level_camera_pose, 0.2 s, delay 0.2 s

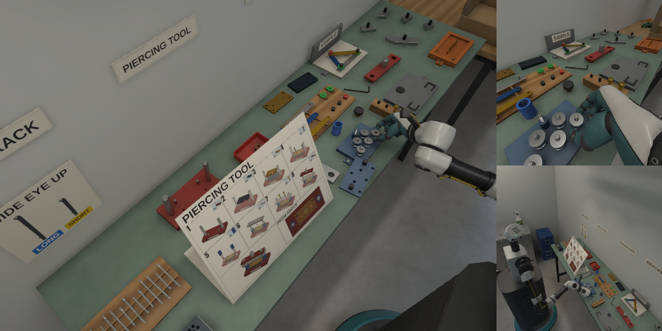R 402 881 748, -58 80 17, 28 0 96, 17, tips 14 25 124, 15 70 126, 7 44 66, -10 41 58, -22 40 53. Base. Camera 917, -2 82 58, 100 2 0
R601720437442580517528500596017t500500500i500500500m500500500r500500500l500500500 B500500500

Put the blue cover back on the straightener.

R601709437442580517528500596019t501498501i500500499m500500503r500500505l501499505
